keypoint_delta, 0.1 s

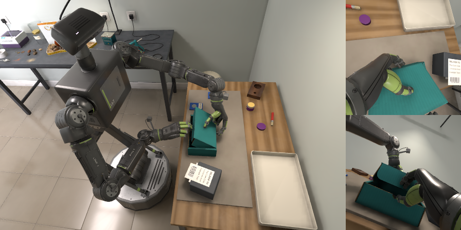R -2 864 623, 81 55 22, 58 -81 -8, 29, tips 15 23 125, 24 70 125, 6 64 124, -10 40 66, -22 39 59. L 121 858 612, -56 62 -55, -78 -62 11, 73, tips 16 -2 124, 23 -91 125, 6 -89 125, -10 -40 66, -21 -39 60. Base. Camera 1764, -7 76 64, 100 9 0

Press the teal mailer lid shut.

R502502500485513501496510500t499500500i500500500m500504502r500500500l500500500 L492499501509515498509500497t498499500i500500500m500500501r500500499l500500500 B500500500
